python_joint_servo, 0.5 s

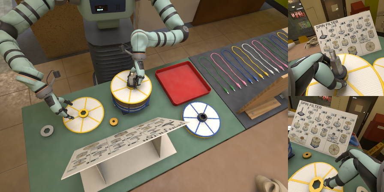R joints 55 66 -46 87 98 -49 46, 614 -260 104, -2 50 -87, 100 4 0, 38, tips 13 5 105, 13 74 106, 5 37 63. L joints 64 37 -50 111 60 -100 133, 551 29 139, 17 -47 -87, -94 -34 0, 27, tips 13 -12 104, 12 -65 105, 5 -37 57. Torso joints 218. Base. Camera 1002 -94 772, -50 21 -84, 27 96 9
right.servo_j([0.956, 1.151, -0.795, 1.510, 1.707, -0.857, 0.801])
right.gripper.move(0.038)
right.move_thumb(0.013, 0.005, 0.105)
right.move_index(0.013, 0.074, 0.106)
right.move_middle(0.005, 0.037, 0.063)
left.servo_j([1.110, 0.653, -0.868, 1.936, 1.039, -1.743, 2.323])
left.gripper.move(0.027)
left.move_thumb(0.013, -0.012, 0.104)
left.move_index(0.012, -0.065, 0.105)
left.move_middle(0.005, -0.037, 0.057)
torso.move(0.218)
base.move(0.000, 0.000, 0.000)

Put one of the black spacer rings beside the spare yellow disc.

right.servo_j([1.093, 1.038, -0.880, 1.699, 1.511, -0.962, 1.141])
right.move_thumb(0.013, 0.004, 0.105)
right.move_index(0.013, 0.074, 0.105)
right.move_middle(0.005, 0.037, 0.062)
left.servo_j([1.315, 0.694, -0.752, 1.948, 1.372, -1.966, 2.400])
left.gripper.move(0.012)
left.move_thumb(0.013, -0.022, 0.104)
left.move_index(0.013, -0.053, 0.104)
left.move_middle(0.005, -0.038, 0.053)
